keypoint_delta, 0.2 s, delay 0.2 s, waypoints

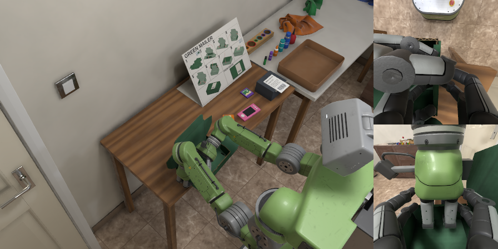R 20 1308 760, -60 36 -71, -77 0 64, 76, tips 18 -46 146, 18 46 147, -18 45 146, -18 -47 146. L 16 1369 763, 8 99 10, -64 13 -76, 3, tips 19 12 144, 18 -8 142, -18 -8 141, -18 12 144. Base. Camera 2182, 0 79 61, 100 0 0

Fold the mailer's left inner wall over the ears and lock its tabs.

R501515500498501502505502496t500501501i500500500m500501500r500500500 L499504500504499504499500497t500484492i500523486m500524485r500476488 B500501500
